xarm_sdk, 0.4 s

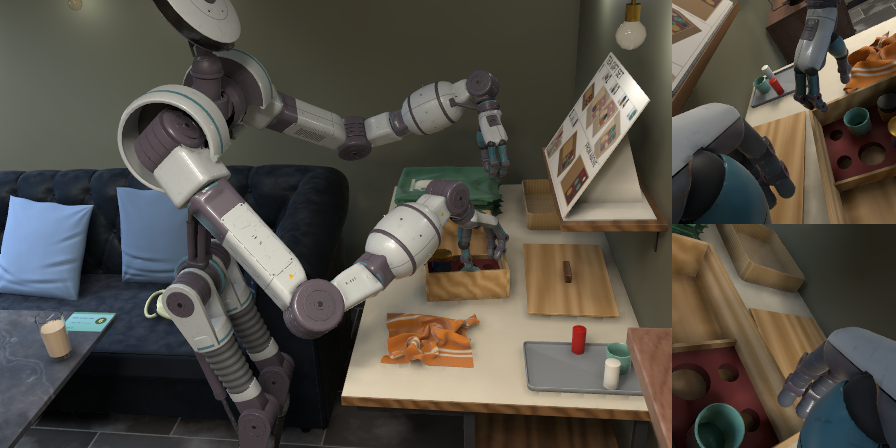R 686 78 124, 6 -3 -100, 71 70 2, 67, tips 21 14 153, 30 102 155, 6 102 155. L 716 379 254, 0 0 -100, -37 93 0, 30, tips 21 -33 153, 30 -83 155, 6 -83 155. Base. Camera 677 -1515 1025, -21 87 -44, 98 18 -9
right.set_servo_cartesian([686.0, 78.2, 124.5, 178.7, 4.0, 134.4])
right.set_gripper_position(481)
right.move_thumb(21.3, 14.1, 152.8)
right.move_index(30.3, 101.7, 154.7)
right.move_middle(5.6, 101.9, 154.5)
left.set_servo_cartesian([716.3, 378.9, 254.1, -180.0, 0.0, -158.0])
left.set_gripper_position(213)
left.move_thumb(21.4, -33.2, 153.1)
left.move_index(29.8, -83.4, 154.8)
left.move_middle(5.9, -83.3, 154.5)
base.move(0.0, 0.0, 0.0)

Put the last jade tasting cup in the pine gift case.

right.set_servo_cartesian([750.1, -3.7, 121.5, 179.5, 8.8, 133.2])
right.set_gripper_position(484)
right.move_thumb(21.4, 13.6, 152.8)
right.move_index(30.2, 102.0, 154.7)
right.move_middle(5.6, 102.4, 154.5)
left.set_servo_cartesian([716.4, 378.3, 253.5, -180.0, -0.1, -158.0])
left.set_gripper_position(214)
left.move_thumb(21.5, -33.0, 153.1)
left.move_index(29.8, -83.6, 154.8)
left.move_middle(5.9, -82.6, 154.5)
base.move(0.0, -0.1, 0.0)
